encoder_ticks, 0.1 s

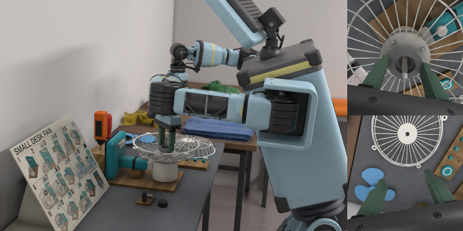R joints 122 72 -95 95 -86 95 -14, 470 -469 231, 0 0 -100, -59 80 0, 64. L joints 113 -2 -98 85 92 -82 131, 431 -91 143, 0 0 -100, 70 -71 0, 53. Torso joints 451. Base. Camera 86 1653 734, 18 -95 -26, -98 -19 5
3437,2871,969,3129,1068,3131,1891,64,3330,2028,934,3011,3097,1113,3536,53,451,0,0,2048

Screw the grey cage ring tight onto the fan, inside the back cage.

3436,2870,969,3127,1068,3130,1890,64,3320,2026,935,3007,3089,1113,3404,43,451,0,0,2048
